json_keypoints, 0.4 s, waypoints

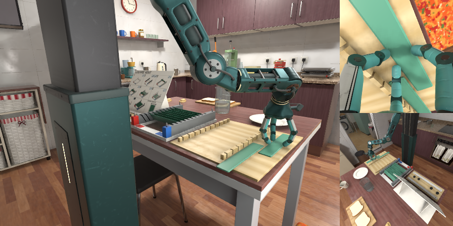R 487 -203 24, 0 0 -100, -86 -50 0, 39, tips 0 -22 154, 33 19 153, -20 11 153. Base. Camera -252 -448 322, 64 73 -26, 75 -66 -2
{"arm": {"points": [487.0, -203.6, 144.2, 512.8, -188.6, 24.3, 462.1, -218.2, 24.1], "thumb": [0.0, -21.8, 153.5], "index": [32.9, 19.0, 152.7], "middle": [-19.9, 11.5, 153.1]}, "base": [0.0, 0.0, 0.000]}

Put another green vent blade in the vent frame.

{"arm": {"points": [486.7, -204.3, 142.3, 503.3, -194.5, 22.3, 470.5, -213.7, 22.2], "thumb": [0.0, -12.3, 152.5], "index": [32.5, 19.3, 152.7], "middle": [-12.5, 7.1, 152.9]}}
